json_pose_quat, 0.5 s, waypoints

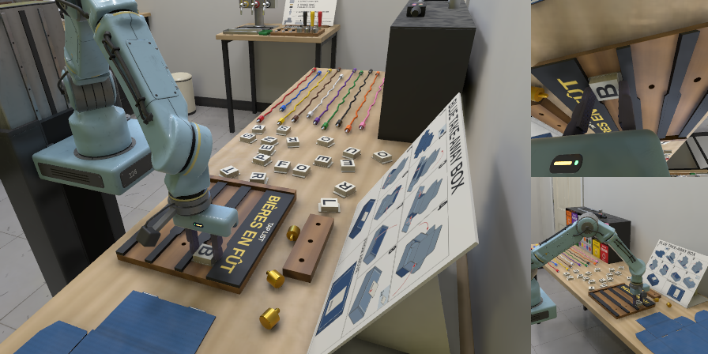R 543 -301 37, 0 0 -100, -100 -1 0, 35. Base. Camera 868 -736 473, -34 80 -49, 93 38 -4
{"arm": {"position": [0.543, -0.301, 0.037], "rotation": [0.000, 0.709, -0.705, 0.001], "gripper": 0.035}, "base": [0.000, 0.000, 0.000]}

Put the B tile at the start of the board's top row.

{"arm": {"position": [0.541, -0.138, 0.035], "rotation": [0.000, 0.708, -0.706, -0.001], "gripper": 0.000}}
